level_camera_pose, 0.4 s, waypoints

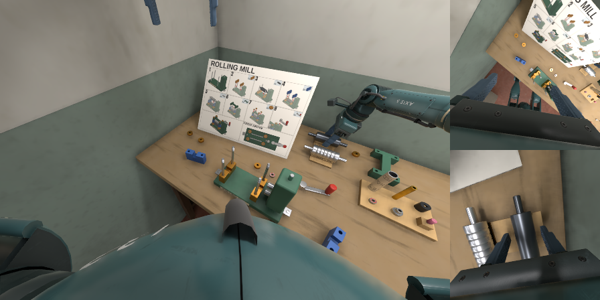R 432 440 458, -17 98 11, 51 0 86, 62. L -84 48 409, -1 100 0, 100 1 -7, 110. Base. Head 4 48. Camera 473, 0 74 67, 100 0 0
R608610365483598511551500586062 L479512352499600500600501493110 B500500500 E500500

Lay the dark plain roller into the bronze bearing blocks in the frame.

R608612365483598511550499586062 E500499
